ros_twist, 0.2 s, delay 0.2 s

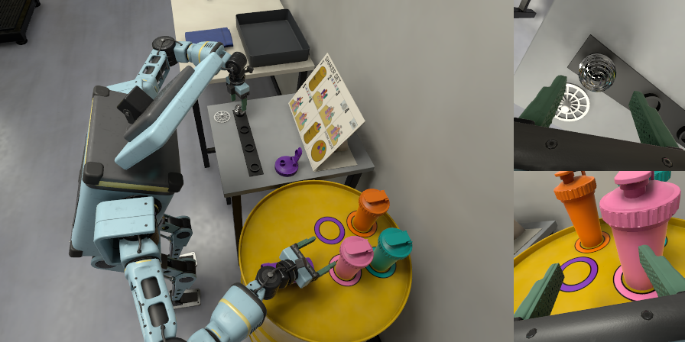R 573 -357 127, 91 33 -24, 34 -94 0, 86. L 456 417 79, 1 0 -100, 42 -91 0, 72. Base. Camera 289 -697 1078, 13 58 -80, 98 -21 1

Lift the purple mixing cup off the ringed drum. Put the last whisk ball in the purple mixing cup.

right_twist: {linear: {x: -0.024, y: 0.011, z: 0.011}, angular: {x: -0.06, y: 0.07, z: 0.59}}
right_gripper: {position: 0.086}
left_twist: {linear: {x: 0.000, y: 0.000, z: 0.000}, angular: {x: 0.00, y: 0.00, z: 0.00}}
left_gripper: {position: 0.072}
cmd_vel: {linear: {x: 0.000, y: 0.000}, angular: {z: 0.00}}
